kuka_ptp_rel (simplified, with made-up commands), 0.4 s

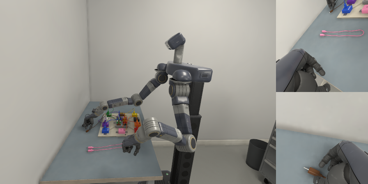R joints 6 45 -36 43 7 -46 54, 696 -123 831, 10 25 -96, 92 -39 0, 10, tips 15 29 125, 16 65 125, 6 43 74, -10 40 66, -22 39 59. L joints 91 31 -52 102 65 -103 -47, 361 368 964, -8 -11 -99, -82 57 0, 9, tips 14 -30 124, 15 -64 125, 6 -44 74, -10 -40 66, -21 -39 60. Torso joints 650. Base. Camera 427 1033 1485, -11 -96 -27, -99 10 5

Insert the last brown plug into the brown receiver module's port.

R: PTP_REL {A1 -1.54, A2 0.63, A3 0.22, A4 -4.54, A5 -0.24, A6 3.44, A7 0.79}
L: PTP_REL {A1 -0.10, A2 0.05, A3 -0.01, A4 -0.10, A5 -0.02, A6 0.07, A7 0.03}
L: GRIP(9.1)
